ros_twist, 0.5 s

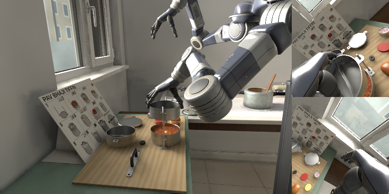R 450 -273 470, 0 0 -100, 100 0 0, 96, tips 15 -12 123, 21 106 124, 4 106 125, -13 107 122, -28 104 102. L 431 -3 168, 2 -2 -100, -99 16 -2, 96, tips 16 23 117, 22 -119 116, 5 -118 119, -12 -114 118, -28 -109 99. Base. Camera 354 830 429, 18 -95 -25, -98 -18 -5

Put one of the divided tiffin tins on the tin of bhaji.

right_twist: {linear: {x: 0.000, y: 0.000, z: 0.000}, angular: {x: 0.00, y: 0.00, z: 0.00}}
right_gripper: {position: 0.096}
right_thumb: {thumb_x: 0.000, thumb_y: 0.000, thumb_z: 0.000}
right_index: {index_x: 0.000, index_y: 0.000, index_z: 0.000}
right_middle: {middle_x: 0.000, middle_y: 0.000, middle_z: 0.000}
right_ring: {ring_x: 0.000, ring_y: 0.000, ring_z: 0.000}
right_little: {little_x: 0.000, little_y: 0.000, little_z: 0.000}
left_twist: {linear: {x: 0.000, y: 0.001, z: -0.116}, angular: {x: 0.00, y: 0.00, z: 0.00}}
left_gripper: {position: 0.096}
left_thumb: {thumb_x: 0.000, thumb_y: 0.000, thumb_z: 0.000}
left_index: {index_x: 0.000, index_y: 0.000, index_z: 0.000}
left_middle: {middle_x: 0.000, middle_y: 0.000, middle_z: 0.000}
left_ring: {ring_x: 0.000, ring_y: 0.000, ring_z: 0.000}
left_little: {little_x: 0.000, little_y: 0.000, little_z: 0.000}
cmd_vel: {linear: {x: 0.000, y: 0.000}, angular: {z: 0.000}}
